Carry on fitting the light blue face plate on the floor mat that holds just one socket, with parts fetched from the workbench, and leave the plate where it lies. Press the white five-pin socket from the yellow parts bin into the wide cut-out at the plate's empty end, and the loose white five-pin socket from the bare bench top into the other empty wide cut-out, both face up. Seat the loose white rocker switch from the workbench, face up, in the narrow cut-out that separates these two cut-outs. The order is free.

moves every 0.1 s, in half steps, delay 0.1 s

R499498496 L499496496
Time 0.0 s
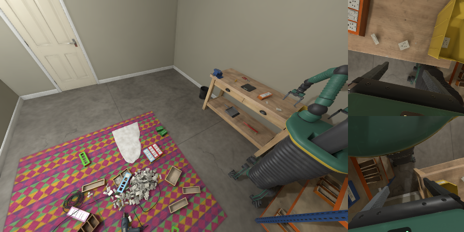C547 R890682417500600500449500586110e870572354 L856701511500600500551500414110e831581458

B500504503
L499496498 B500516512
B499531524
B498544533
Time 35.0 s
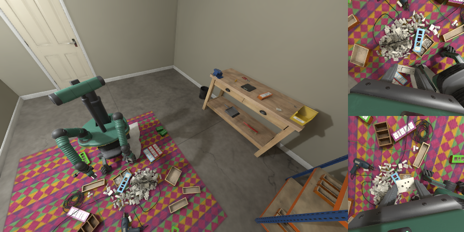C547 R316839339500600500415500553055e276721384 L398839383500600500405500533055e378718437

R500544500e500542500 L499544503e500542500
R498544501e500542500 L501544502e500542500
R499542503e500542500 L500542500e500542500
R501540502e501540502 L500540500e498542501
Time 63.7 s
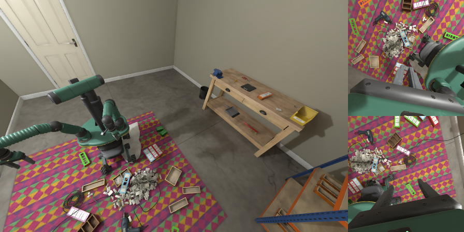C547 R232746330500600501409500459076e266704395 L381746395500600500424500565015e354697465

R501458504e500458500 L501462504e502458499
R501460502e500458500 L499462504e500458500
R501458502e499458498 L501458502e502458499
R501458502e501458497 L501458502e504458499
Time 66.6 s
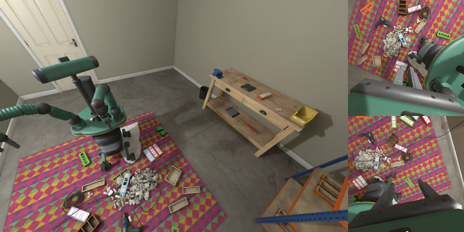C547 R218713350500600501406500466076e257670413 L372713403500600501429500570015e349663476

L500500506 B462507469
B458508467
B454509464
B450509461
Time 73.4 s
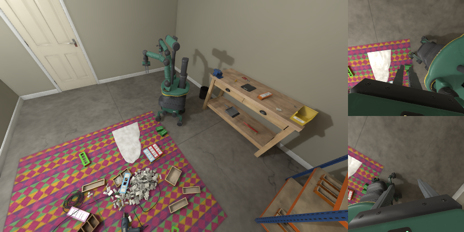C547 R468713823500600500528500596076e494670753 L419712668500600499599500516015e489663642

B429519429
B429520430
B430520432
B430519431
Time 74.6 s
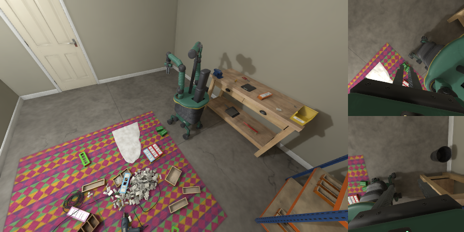C547 R628713762500600499580500560076e609670691 L497713666500600499589500454015e540663604

B443515443
B445514445
B447514448
B450513451
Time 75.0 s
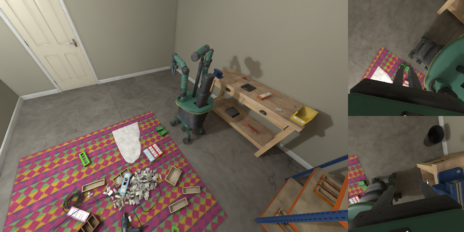C547 R663713730500600499589500546076e632670662 L517713657500600499579500439015e548663588

B453512453
B456511456
B458511459
B461510462
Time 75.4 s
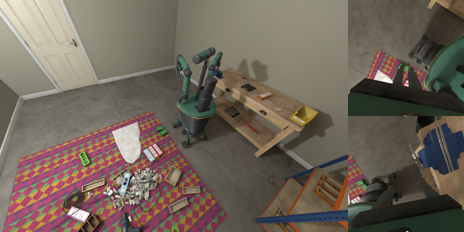C547 R686713699500600500594500533076e646670637 L532713648500600500570500429015e553663575

B465508466
B469507469
B472507472
B475506476
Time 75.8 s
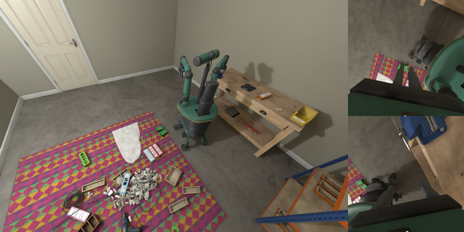C547 R700713675500600499597500523076e654670617 L541713640500600500563500422015e555663565

B478505479
B482504482
B486503486
B490503490
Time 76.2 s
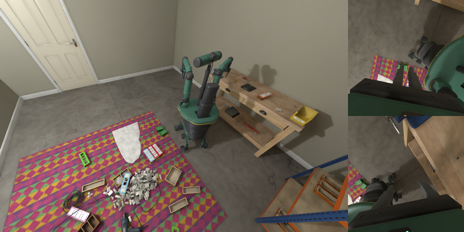C547 R708713662500600499598500518076e658670606 L547713635500600500558500419015e557663560

B493504493
R487490492
hold
hold
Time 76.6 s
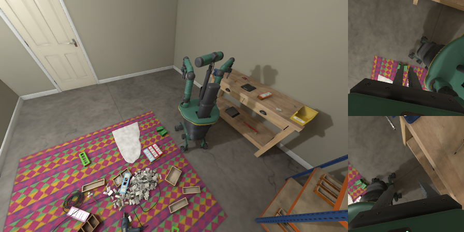C547 R708713658500600500599500517076e657669601 L547712634500600500557500418015e557663557

hold
hold
hold
B499497497
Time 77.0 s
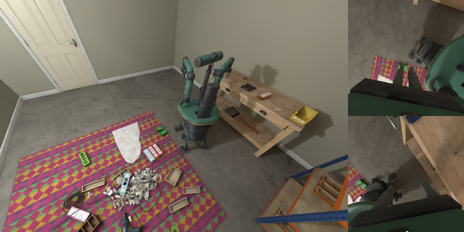C547 R708713658500600499599500517076e657669601 L547712634500600500557500418015e558663557

B497490492
B494482487
L507498495 B492474481
B489467475
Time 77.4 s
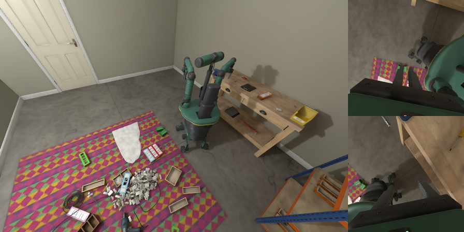C547 R718712652501600500599499513076e667670599 L557713634500600500554500416015e565663559

B488459470
B486453466
B484448463
B482444459
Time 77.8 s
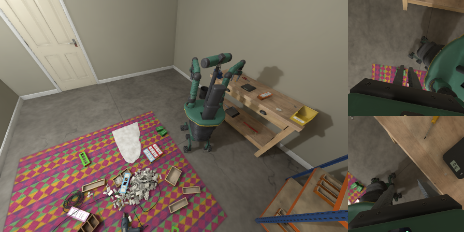C547 R750713638500600499600500502076e694670591 L588713637500600499545499411015e587663560

B480441456
B479439453
B479437452
B478436451
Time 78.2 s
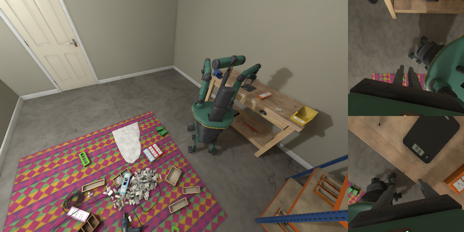C547 R791713611500600499599500488076e728670573 L630713633500600500531500405015e617663558

B477436451
B478436451
B479438453
B480441455
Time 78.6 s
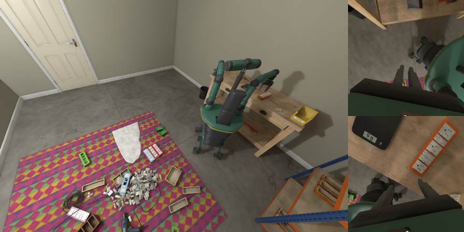C547 R829713576500600500596500473076e761670548 L674713623499600500517500401015e649663551

L496498499 B481445458
B483449461
B485454465
B487459469
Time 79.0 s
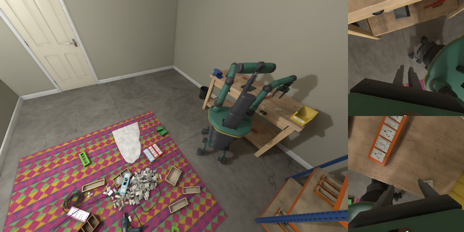C547 R856713545500600500592500461076e784670525 L707713610499600500504500400015e673663542

B489466474
B491473479
B493480485
B496488491
